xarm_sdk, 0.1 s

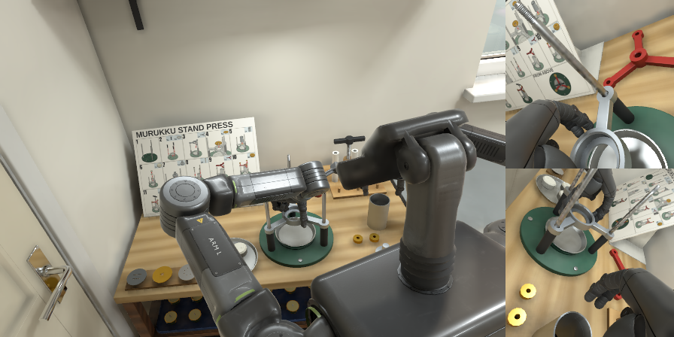R 437 -266 135, 0 0 -100, 57 82 0, 71, tips 15 4 124, 24 90 126, 6 90 125, -10 40 66, -21 39 59. L 502 -15 101, 0 -1 -100, -98 -21 0, 80, tips 15 1 124, 23 -95 126, 6 -94 125, -10 -41 64, -22 -40 58. Base. Camera -173 287 794, 78 -23 -58, -36 -93 -11
right.set_servo_cartesian([436.6, -266.4, 134.9, -179.8, -0.1, 145.0])
right.set_gripper_position(631)
right.move_thumb(15.2, 3.8, 124.3)
right.move_index(23.8, 89.9, 125.7)
right.move_middle(6.3, 90.2, 125.2)
right.move_ring(-10.1, 40.2, 66.0)
right.move_little(-21.0, 39.5, 59.4)
left.set_servo_cartesian([501.7, -14.7, 100.7, -180.0, -0.5, -77.6])
left.set_gripper_position(710)
left.move_thumb(14.7, 0.9, 124.4)
left.move_index(23.4, -94.5, 125.7)
left.move_middle(6.4, -93.9, 125.1)
left.move_ring(-9.9, -41.1, 63.8)
left.move_little(-21.8, -39.7, 58.3)
base.move(0.0, 0.0, 0.0)

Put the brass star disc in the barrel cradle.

right.set_servo_cartesian([436.7, -266.3, 134.8, -179.8, 0.0, 145.0])
right.set_gripper_position(632)
right.move_thumb(15.3, 3.8, 124.9)
right.move_index(23.8, 90.1, 125.7)
right.move_middle(6.3, 90.4, 125.2)
right.move_ring(-10.2, 40.3, 65.5)
right.move_little(-20.7, 39.5, 59.5)
left.set_servo_cartesian([501.8, -14.5, 108.1, -180.0, -0.5, -77.6])
left.set_gripper_position(655)
left.move_thumb(14.7, -3.1, 124.4)
left.move_index(23.4, -90.5, 125.7)
left.move_middle(6.4, -89.9, 125.1)
left.move_ring(-9.9, -40.6, 65.8)
left.move_little(-20.8, -38.7, 59.2)
base.move(0.0, -0.1, 0.0)
